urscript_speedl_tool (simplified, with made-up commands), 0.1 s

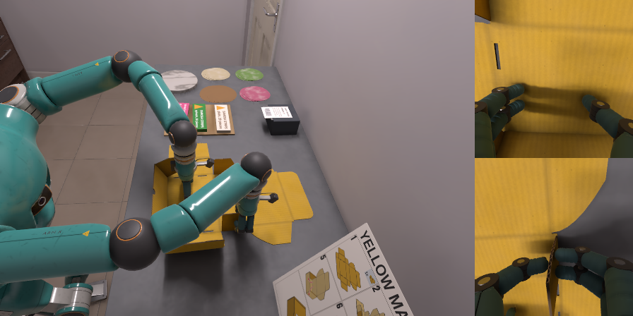R 60 703 462, -8 100 2, 16 3 -99, 7, tips 0 -15 130, 12 9 131, -12 8 131. L -104 719 582, 1 100 1, 15 0 -99, 76, tips 0 46 145, 12 -46 146, -12 -47 146. Base. Camera 1537, 5 69 72, 100 -8 0

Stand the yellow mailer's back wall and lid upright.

right: speedl(in_tool([0.010, 0.018, 0.009, -0.08, 0.01, 0.01]), a=5)
right: rq_move(254)
right: set_thumb([0.000, 0.013, 0.001])
right: set_index([0.000, -0.014, 0.000])
right: set_middle([0.000, 0.000, 0.000])
left: speedl(in_tool([0.000, 0.000, 0.000, 0.00, 0.00, 0.00]), a=5)
left: rq_move(104)
left: set_thumb([0.000, 0.000, 0.000])
left: set_index([0.000, 0.000, 0.000])
left: set_middle([0.000, 0.000, 0.000])
set_base([0.000, 0.000, 0.00])
